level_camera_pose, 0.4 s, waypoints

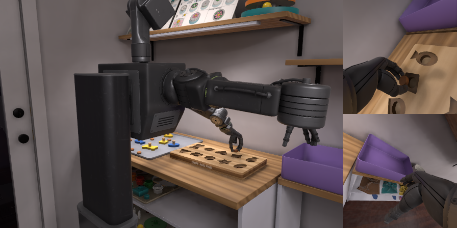R 427 262 882, 0 100 0, 97 0 24, 81, tips 13 -10 103, 18 89 104, 3 90 105, -11 90 102, -24 88 86. L 315 412 1285, -1 100 1, -91 -1 -42, 21, tips 12 -22 104, 20 -56 105, 6 -54 105, -8 -35 50, -18 -34 45. Base. Camera 480, 0 18 98, 100 1 0
R607566471500600500597500524081t500500500i500500500m500500500r500500500l500500500 L579603571499600501409499458021t500500500i500500500m500500500r500500500l500500500 B500500500

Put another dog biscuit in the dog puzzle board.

L594605556500600500405500468004t501488497i499507499m499505498r500499498l500500499 B499500500
